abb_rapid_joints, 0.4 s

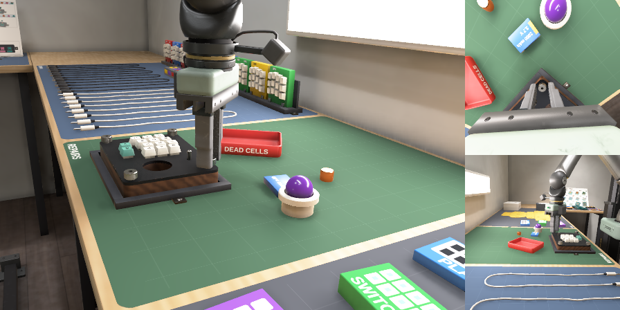R joints 106 38 40 113 -36 43 -91, 172 -452 47, 0 0 -100, -74 68 0, 24. Torso joints 480. Base. Camera -315 -247 235, 84 -42 -34, -43 -90 3
MoveAbsJ [105.7,37.6,40.5,112.8,-35.8,42.7,-91.1], vmax, fine, tool0;
g_MoveTo 24.3;
Set_torso [479.9];
Set_base [0.0,0.0,0.0];

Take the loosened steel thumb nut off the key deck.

MoveAbsJ [95.2,33.6,26.6,112.8,-23.3,38.8,-46.6], vmax, fine, tool0;
Set_base [-0.1,0.0,0.0];
